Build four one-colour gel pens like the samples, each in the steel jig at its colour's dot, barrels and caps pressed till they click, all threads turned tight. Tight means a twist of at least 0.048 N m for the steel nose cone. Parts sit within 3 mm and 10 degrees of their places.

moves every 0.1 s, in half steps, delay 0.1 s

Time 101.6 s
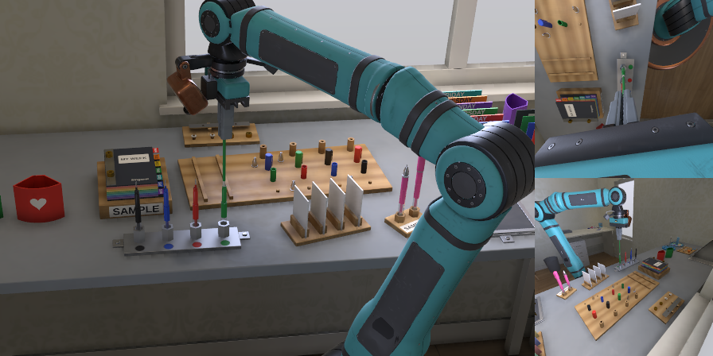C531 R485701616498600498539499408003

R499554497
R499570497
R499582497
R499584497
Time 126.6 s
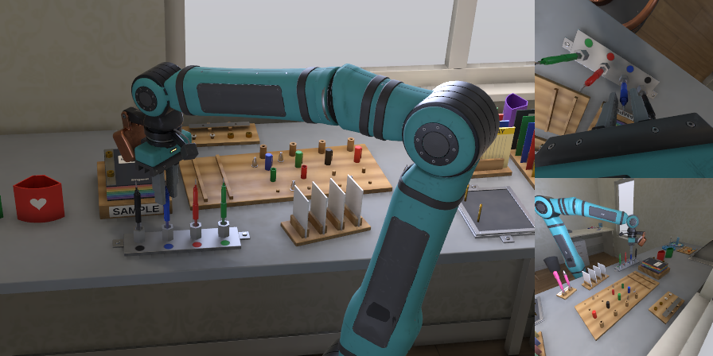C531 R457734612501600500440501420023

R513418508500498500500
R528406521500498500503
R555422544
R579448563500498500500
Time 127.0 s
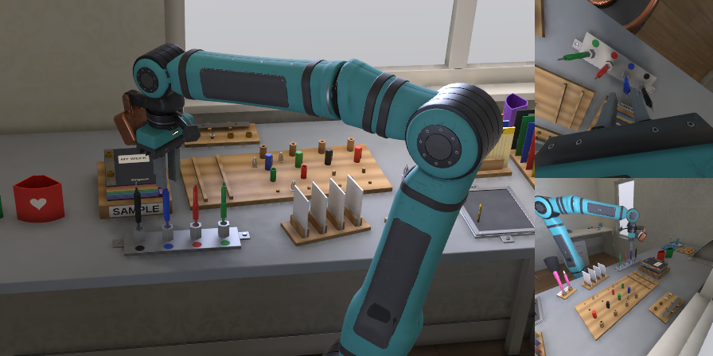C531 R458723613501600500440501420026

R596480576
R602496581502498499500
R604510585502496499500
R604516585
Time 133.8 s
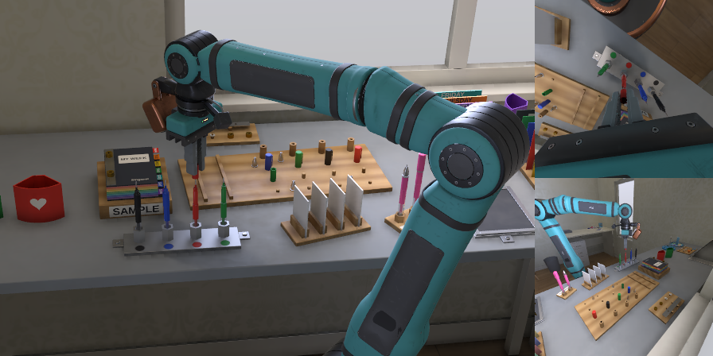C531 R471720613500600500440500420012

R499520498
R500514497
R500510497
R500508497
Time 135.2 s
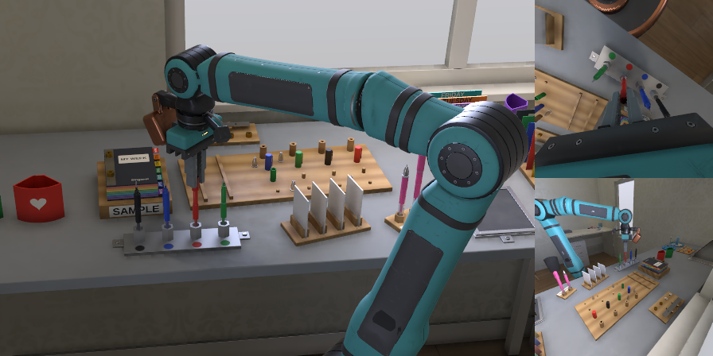C531 R471726613500600500440500420012

R500542497
R502536499
R500524500
R500516500
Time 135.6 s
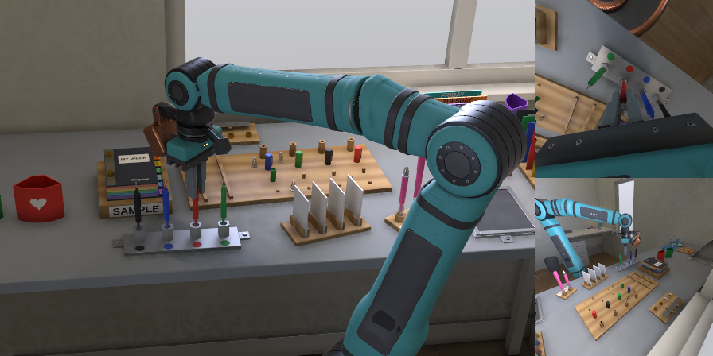C531 R471733613500600500440500420012

R499508498
hold
hold
R500500497500500500511
hold
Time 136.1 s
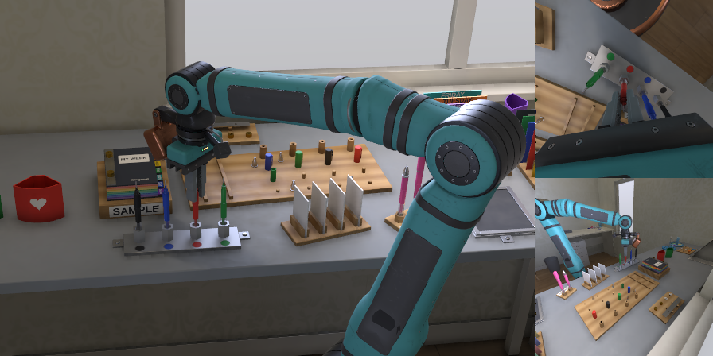C531 R471734614500600500440500420012

hold
hold
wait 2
R500474497
R502448499
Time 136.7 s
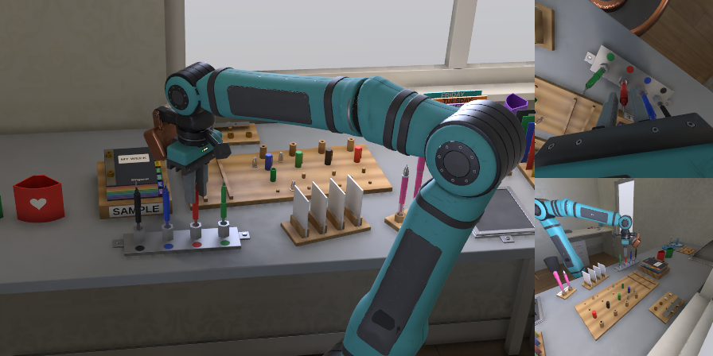C531 R471734613500600500440500420023

R509416508
R520404523500498500503
R538422551
R557452577
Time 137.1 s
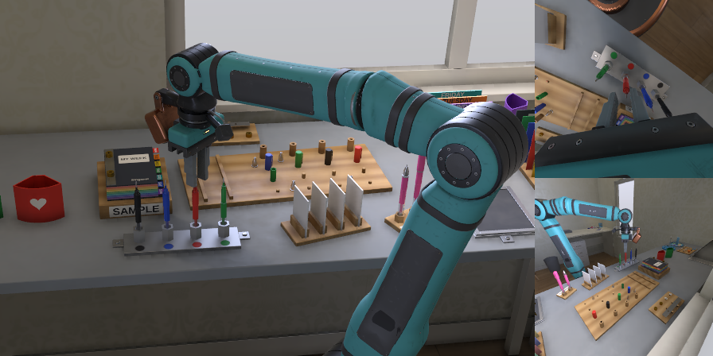C531 R472723615500600500440500420024

R571486597502498499500
R578508604502496499500
R578524604
R579534603502496499500
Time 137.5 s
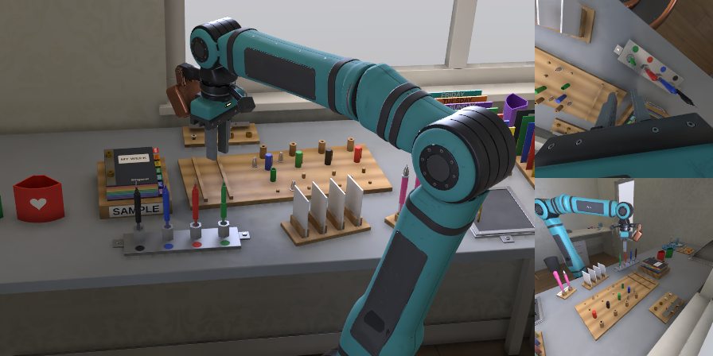C531 R483718630500600500442500419026

R577542602502496499500
R576548601502496499500
R574556600
R573562596502496499500
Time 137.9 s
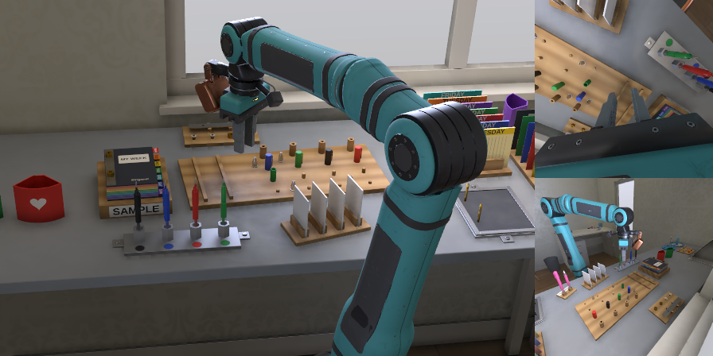C531 R495725647500600499444499417026

R568572589
R561578580502496499500
R545578557
R526572533
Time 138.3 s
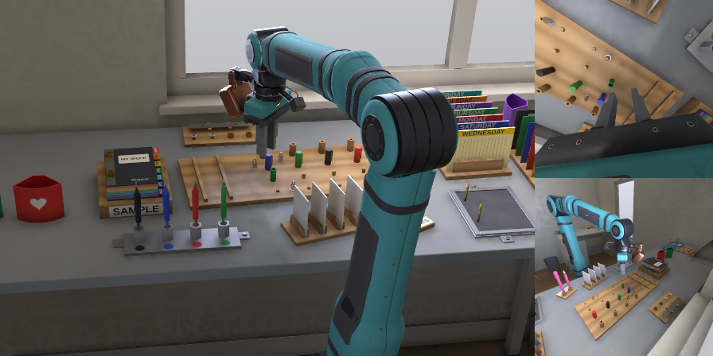C531 R507736663500600499445499416026

R512548511
hold
R502506499
hold
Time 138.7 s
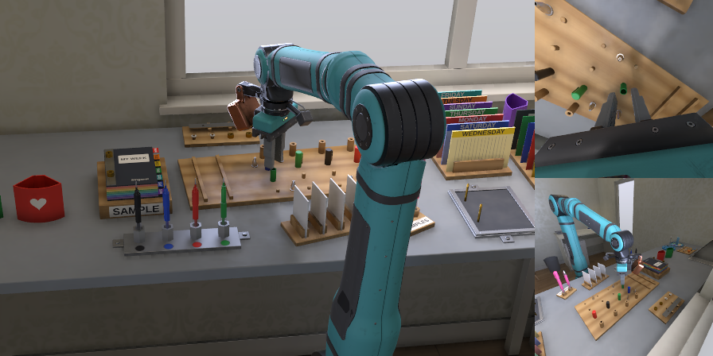C531 R510745667500600500446500416026

hold
hold
R502512499
R502526499
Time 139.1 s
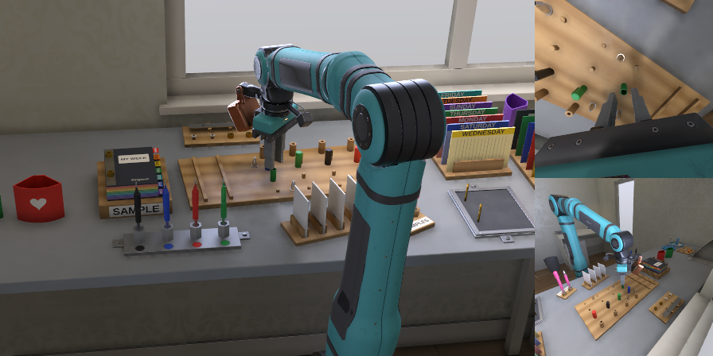C531 R510746667500600500446500416026

R502532499
R501528497
R501518497
R501512497
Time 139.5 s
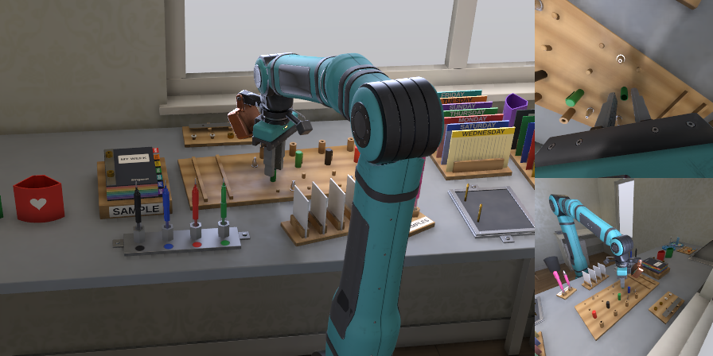C531 R510751667500600500446500416026

hold
hold
hold
R500498500500500500474
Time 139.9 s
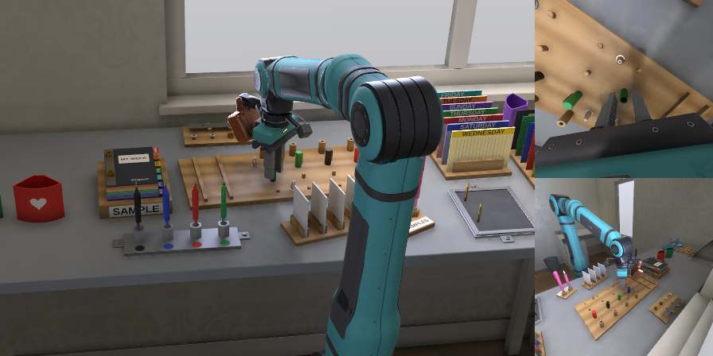C531 R510752667500600500446500416026

hold
hold
R501498497
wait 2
R501474497
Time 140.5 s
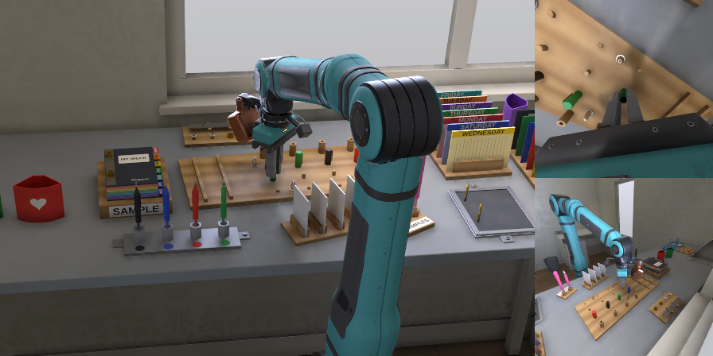C531 R510752667500600500446500416012

R500448496
R491416479
R482400461500502500500
R470396436
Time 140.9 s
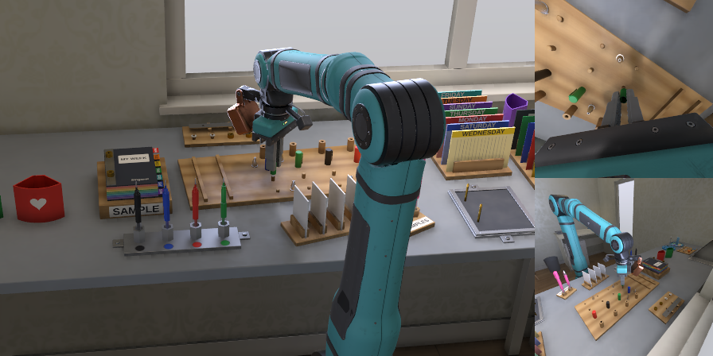C531 R510748667500600500446500416012

R461402418500504500500
R455412405500504500500
R452418400
R450424394498504501500
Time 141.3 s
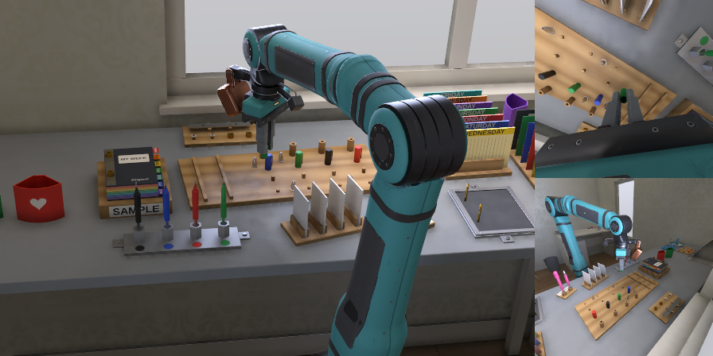C531 R504729654501600501444501417012

R447430391498504501500
R446436389497504499500
R445444387497504500500
R443456384
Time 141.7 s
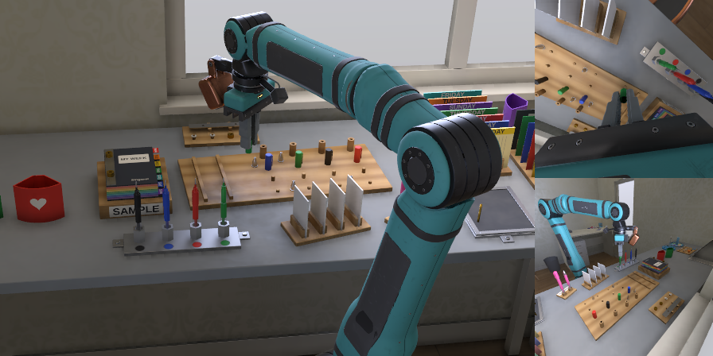C531 R495717637501600501442501418012

R444472387498504501500
R457504413
R473530446
R488534474
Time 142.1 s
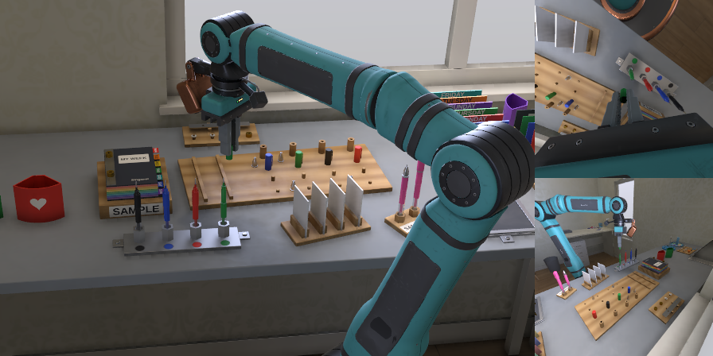C531 R486712619501600500441501419012

R494522489
hold
hold
hold
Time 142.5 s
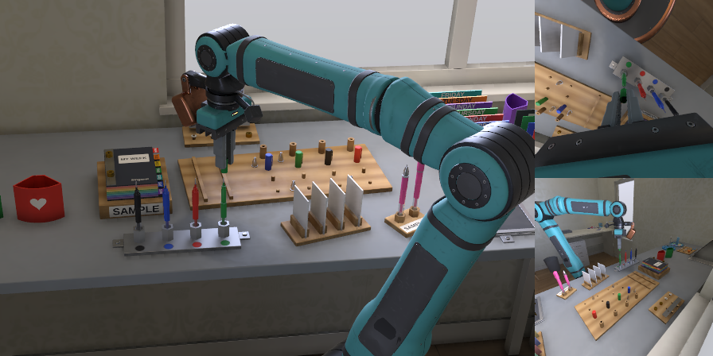C531 R485716616501600499440500420012

hold
hold
hold
R497500500
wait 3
R500508497500500497500
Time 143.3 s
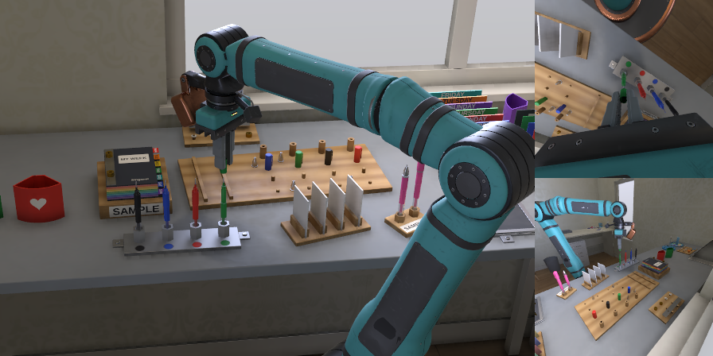C531 R484717616501600499440500420012

R500520497
R499530498
R500534500
R500528500
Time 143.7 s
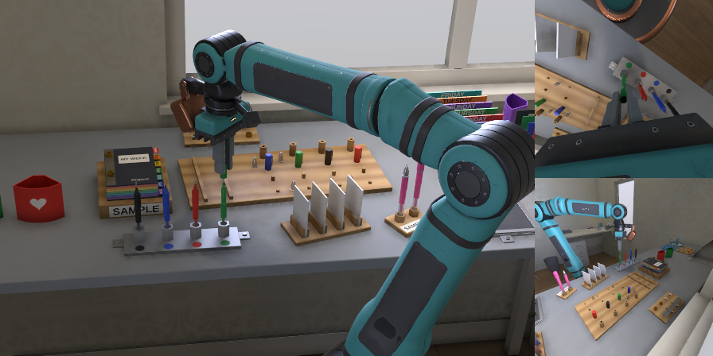C531 R484720616502600499440501420012

R500520500
R500514497
R500510497
R500510497
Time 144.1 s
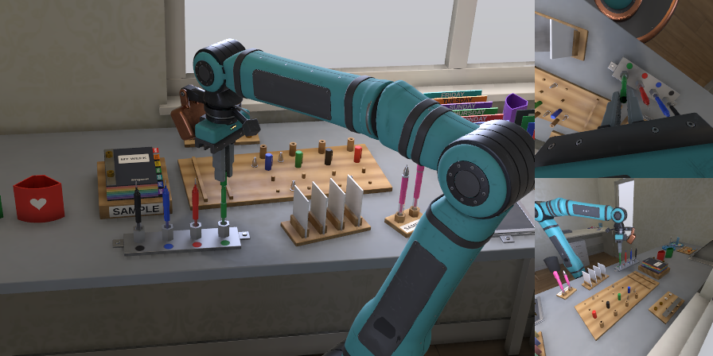C531 R484724616502600499440501420012

R499508498
R499506498
hold
hold
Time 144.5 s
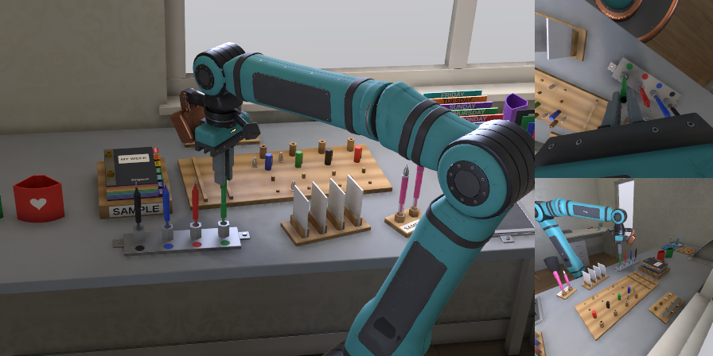C531 R484726616502600500440501420012

hold
R500518497
R500536497
R502544499
R502538499
